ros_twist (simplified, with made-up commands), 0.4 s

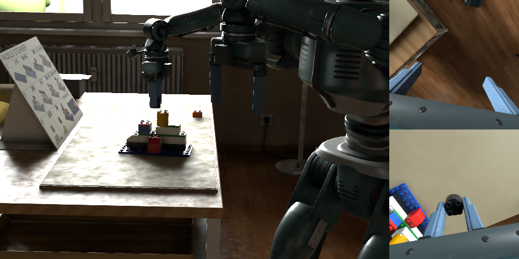R 209 -566 114, 0 0 -100, -81 -59 0, 30. L 444 57 254, 0 0 -100, 0 100 0, 110. Base. Camera 1256 978 520, -59 -77 -25, -79 61 2

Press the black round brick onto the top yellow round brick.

right_twist: {linear: {x: 0.101, y: 0.191, z: 0.088}, angular: {x: -0.01, y: -0.01, z: 0.34}}
right_gripper: {position: 0.000}
left_twist: {linear: {x: 0.000, y: 0.000, z: 0.000}, angular: {x: 0.00, y: 0.00, z: 0.00}}
left_gripper: {position: 0.110}
cmd_vel: {linear: {x: 0.000, y: 0.000}, angular: {z: 0.000}}
